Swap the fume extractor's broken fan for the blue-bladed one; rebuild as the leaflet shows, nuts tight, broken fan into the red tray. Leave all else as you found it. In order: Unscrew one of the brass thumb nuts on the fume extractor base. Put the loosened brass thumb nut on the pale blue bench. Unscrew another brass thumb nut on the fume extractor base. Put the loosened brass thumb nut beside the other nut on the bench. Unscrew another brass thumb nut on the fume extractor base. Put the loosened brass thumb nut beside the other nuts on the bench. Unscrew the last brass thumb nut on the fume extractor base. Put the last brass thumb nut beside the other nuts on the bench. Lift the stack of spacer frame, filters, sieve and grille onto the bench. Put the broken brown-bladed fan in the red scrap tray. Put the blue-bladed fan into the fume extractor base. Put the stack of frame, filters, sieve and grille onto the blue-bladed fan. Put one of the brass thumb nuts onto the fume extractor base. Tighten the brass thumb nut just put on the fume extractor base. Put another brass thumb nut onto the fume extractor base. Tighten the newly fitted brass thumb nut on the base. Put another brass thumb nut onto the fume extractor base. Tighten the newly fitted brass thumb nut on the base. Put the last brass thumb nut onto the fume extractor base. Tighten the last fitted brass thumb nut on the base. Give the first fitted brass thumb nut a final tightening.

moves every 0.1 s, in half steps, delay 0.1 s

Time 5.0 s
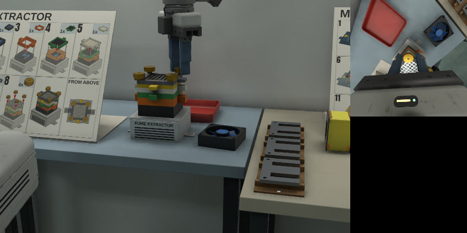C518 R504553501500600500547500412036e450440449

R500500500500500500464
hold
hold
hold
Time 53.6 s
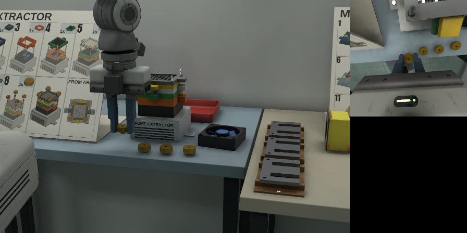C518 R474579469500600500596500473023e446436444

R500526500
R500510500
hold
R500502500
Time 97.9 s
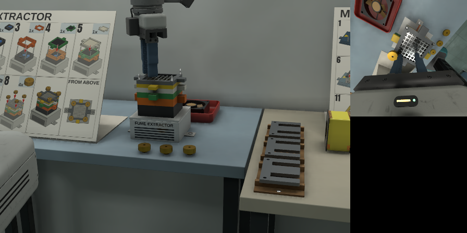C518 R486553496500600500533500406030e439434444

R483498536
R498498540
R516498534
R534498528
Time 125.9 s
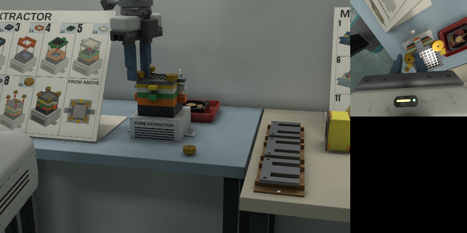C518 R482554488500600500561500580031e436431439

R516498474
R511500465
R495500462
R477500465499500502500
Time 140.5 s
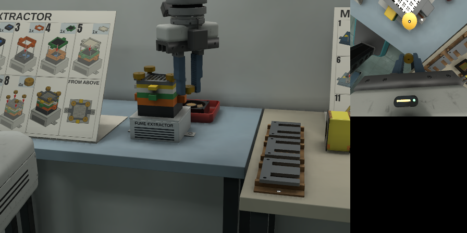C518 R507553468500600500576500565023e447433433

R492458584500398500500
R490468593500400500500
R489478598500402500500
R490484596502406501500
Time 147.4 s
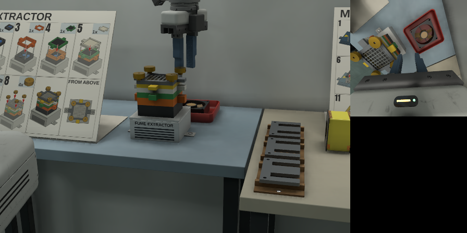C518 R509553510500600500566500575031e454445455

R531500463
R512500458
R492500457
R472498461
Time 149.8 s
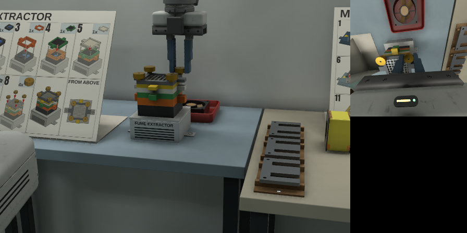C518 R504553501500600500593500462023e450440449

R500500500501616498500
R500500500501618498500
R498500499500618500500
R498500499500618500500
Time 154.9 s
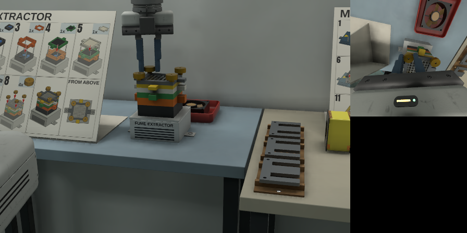C518 R487553506500600500600500501024e441437449

hold
R500498500500506500500
R500498500500538500500
R500498500500572500500
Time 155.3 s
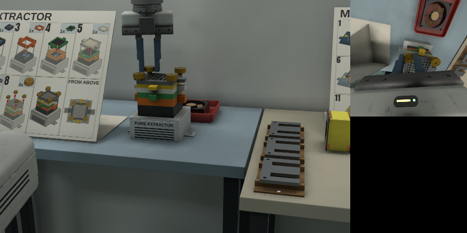C518 R487553506500600500600500497023e441437449

R500498500500590500500
R500498500500592500500
R500498500500592500500
R500498500500592500500
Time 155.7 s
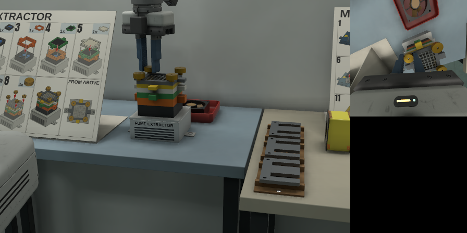C518 R487553506500600500574500433023e441437450

R500498500502594501500
R500498500501588498510
R500498500501556498508
hold
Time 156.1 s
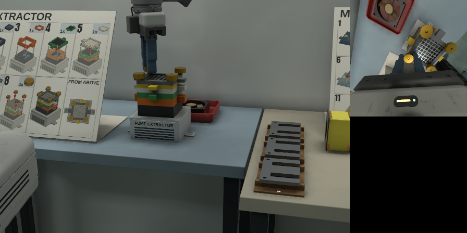C518 R487553506501600500528499404024e441437450

R498500499502504501500
R498500499500494500500
R500500500500462500500
R500500500500428500500
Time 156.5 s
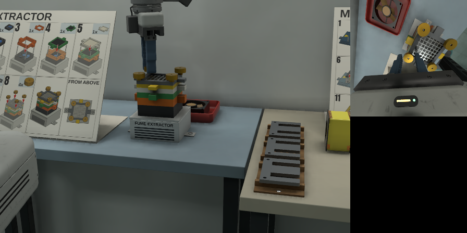C518 R486553505501600500528500404031e441437449

R500500500499412502500
R500500500499408502500
R500500500500406500500
R500500500500406500500
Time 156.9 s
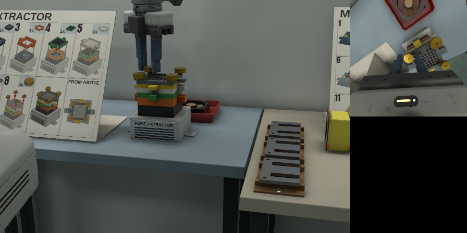C518 R486553506500600500579500439031e441437449

R500498500500408500500
R500500500500414500500
R500500500500444500500
hold
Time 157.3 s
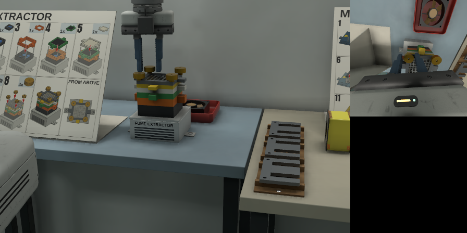C518 R486553506500600500600500497031e441437449

hold
R500500500500500500468
hold
hold
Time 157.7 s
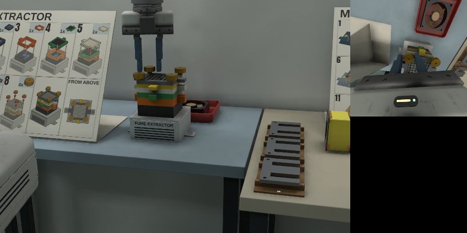C518 R486553506500600500600500501025e441437449

hold
hold
hold
R498500499500506500500
R498500499500536500500
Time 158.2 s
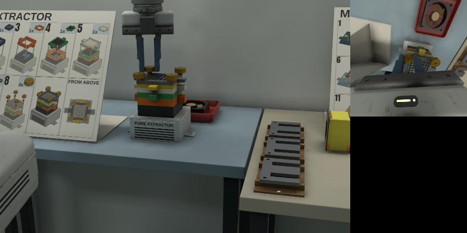C518 R487553506500600500600500500023e441437449

R498500499500570500500
R498500499500590500500
R498500499500594500500
R498500499500594500500
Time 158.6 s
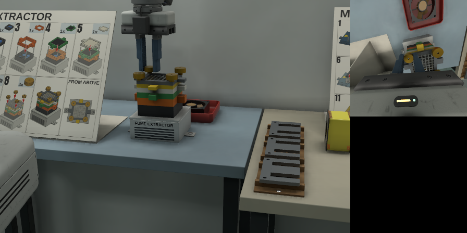C518 R487553506500600500589500454023e441437449

R498500499500594500500
R498500499500596500500
R498500499500590500510
R498500499500558500508
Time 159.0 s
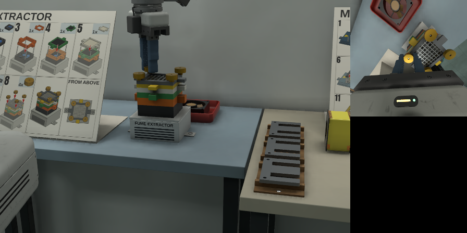C518 R487553506500600500535500406023e441437449

R498500499500524500500
hold
R500498500500494500500
R500498500500464500500
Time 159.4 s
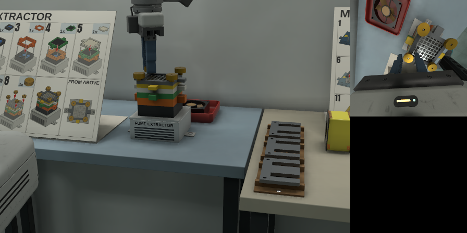C518 R486553505500600500526500404031e441437449

R500500500500430500500
R500500500500410500500
R500500500500406500500
R500500500500408500500
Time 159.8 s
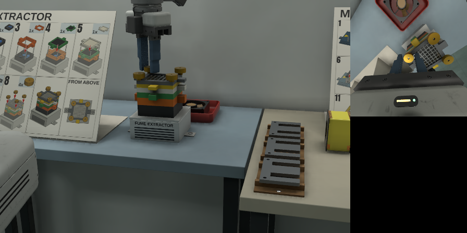C518 R486553506500600500574500433031e441437449

R500500500500408500500
R500500500498408499500
R500500500498412499500
R500500500500444500500
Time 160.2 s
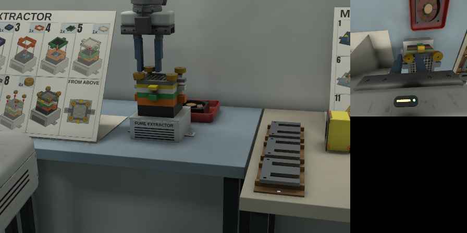C518 R486553506500600500599500484031e441437449

R500500500500478500500
hold
R500498500500500500469
hold
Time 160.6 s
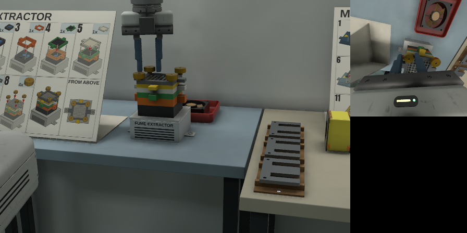C518 R486553506500600500600500501031e441437449

hold
hold
hold
hold
R500500500500506500500
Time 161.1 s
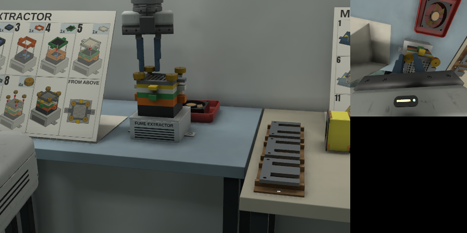C518 R487553506500600500600500501023e441437449

R500500500500538500500
R500500500500572500500
R500500500500590500500
R498500499500594500500
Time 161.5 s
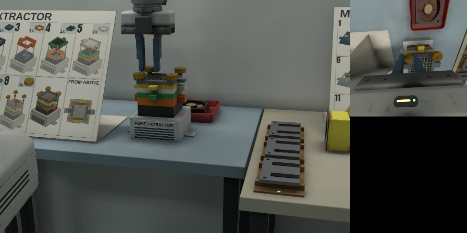C518 R487553506500600500592500461023e441437450

R498500499501594498500
R500500500501594498500
R500500500500596500500
R500500500500590500500
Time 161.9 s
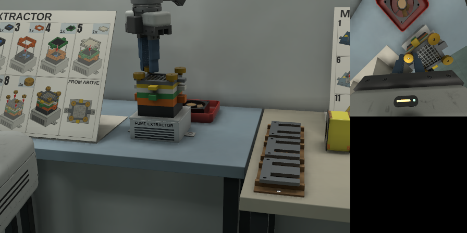C518 R486553506500600500557500418023e441437449

R500500500500560500500
hold
R500500500500508500500
hold
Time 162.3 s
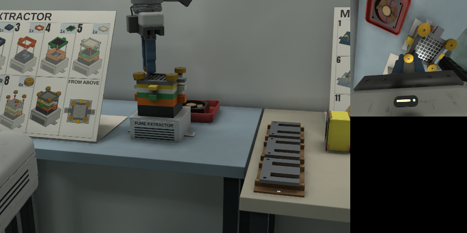C518 R486553506500600500526500404023e441437449

hold
R500500500500502500513
hold
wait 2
R500496500
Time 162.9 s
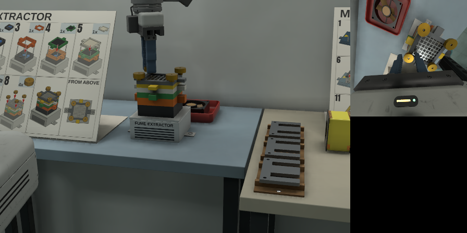C518 R486553506500600500525500403036e441437449

R500478500
R501456498500500500540
R504432485500500500540
R512418471500502500540
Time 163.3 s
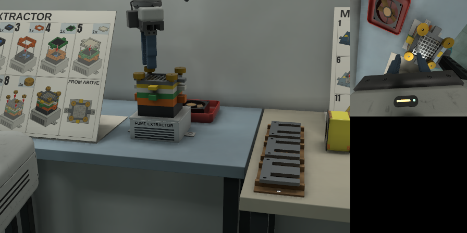C518 R486549505500600500525500403045e440435448

R520420451500502500540
R523434438500500500540
R521454444500500500538
R516468459
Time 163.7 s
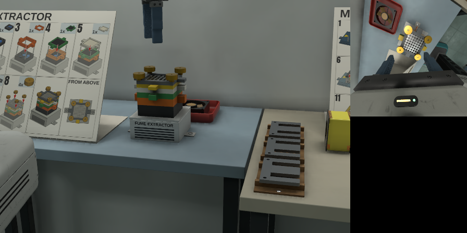C518 R490532495500600500525500403085e434429435

R508484478
hold
hold
hold
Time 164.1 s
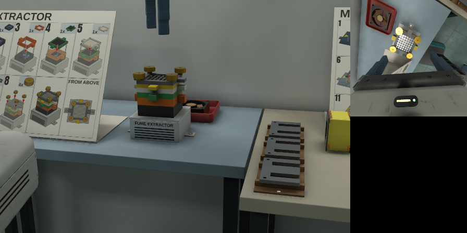C518 R492529491500600500524500403110e433429433

hold
hold
hold
hold
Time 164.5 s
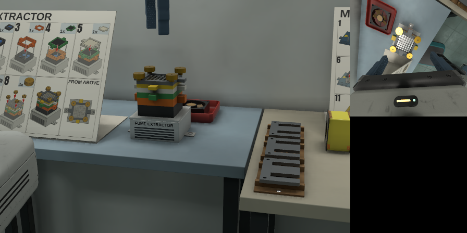C518 R492529491500600500524500403110e433429433

hold
hold
hold
hold
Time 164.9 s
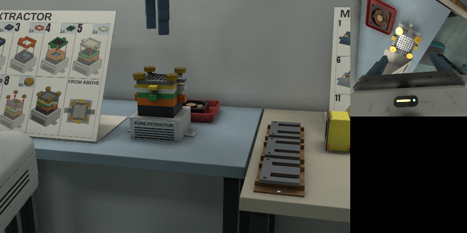C518 R492529491500600500524500403110e433429433

done
